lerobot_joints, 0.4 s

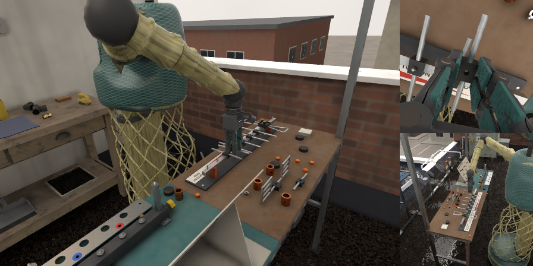R joints 112 48 44 127 -97 -57 81, 560 -208 127, 1 0 -100, -10 -100 0, 23. Torso joints 809. Base. Camera 888 -1019 616, -46 77 -44, 87 49 -5
{"j1.pos": 111.8, "j2.pos": 47.7, "j3.pos": 43.6, "j4.pos": 127.5, "j5.pos": -97.0, "j6.pos": -57.5, "j7.pos": 81.4, "grip.pos": 21, "t1.pos": 809.1, "forward.pos": 0.0, "left.pos": 0.0, "turn_left.pos": 0.0}

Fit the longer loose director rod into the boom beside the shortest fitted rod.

{"j1.pos": 113.8, "j2.pos": 54.4, "j3.pos": 39.7, "j4.pos": 130.5, "j5.pos": -99.6, "j6.pos": -58.0, "j7.pos": 83.3, "grip.pos": 13, "t1.pos": 808.5, "forward.pos": 0.0, "left.pos": 0.0, "turn_left.pos": 0.0}
